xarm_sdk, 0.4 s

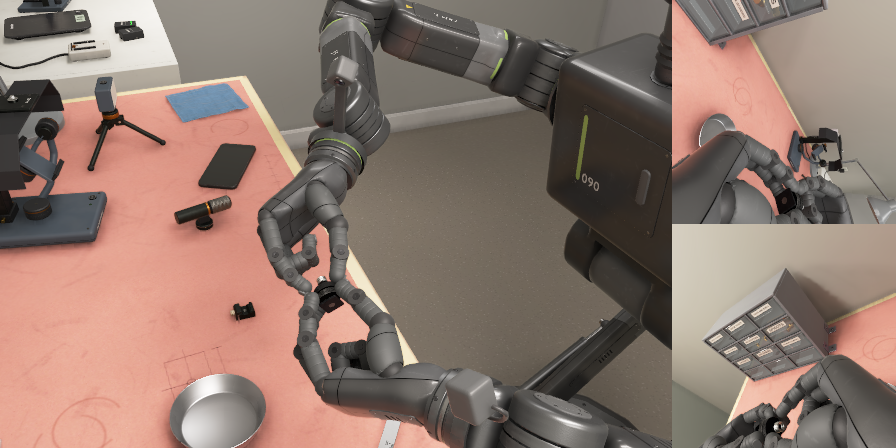R 592 101 222, 7 95 -30, 98 -12 -13, 7, tips 15 31 124, 15 63 125, 7 42 71, -10 41 64, -22 40 58. L 594 129 214, -8 -97 23, -84 19 51, 14, tips 16 -30 124, 24 -59 125, 6 -60 125, -10 -43 56, -22 -42 51. Camera 771 526 616, -34 -74 -58, -91 42 0
right.set_servo_cartesian([591.6, 100.6, 221.9, -155.8, -71.1, 60.1])
right.set_gripper_position(60)
right.move_thumb(15.1, 30.9, 124.0)
right.move_index(15.4, 63.3, 125.3)
right.move_middle(6.5, 42.0, 71.2)
right.move_ring(-9.6, 40.8, 64.0)
right.move_little(-21.7, 39.7, 57.5)
left.set_servo_cartesian([593.8, 129.4, 214.0, 66.0, -56.2, 15.5])
left.set_gripper_position(128)
left.move_thumb(15.5, -30.1, 123.9)
left.move_index(23.5, -58.8, 125.4)
left.move_middle(6.3, -60.3, 124.7)
left.move_ring(-10.1, -42.6, 56.2)
left.move_little(-21.9, -41.8, 50.7)

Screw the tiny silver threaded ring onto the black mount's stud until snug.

right.set_servo_cartesian([590.5, 100.9, 221.8, -229.1, -63.4, 137.9])
right.set_gripper_position(67)
right.move_thumb(15.1, 31.1, 124.0)
right.move_index(15.3, 63.3, 125.3)
right.move_middle(6.6, 43.0, 73.9)
right.move_ring(-9.6, 40.8, 66.0)
right.move_little(-20.9, 38.7, 59.5)
left.set_servo_cartesian([593.9, 129.3, 214.0, 66.0, -56.2, 15.5])
left.set_gripper_position(2)
left.move_thumb(19.2, -55.0, 114.9)
left.move_index(21.1, -46.0, 120.6)
left.move_middle(6.5, -48.8, 119.1)
left.move_ring(-10.6, -42.1, 55.9)
left.move_little(-21.5, -41.8, 50.6)
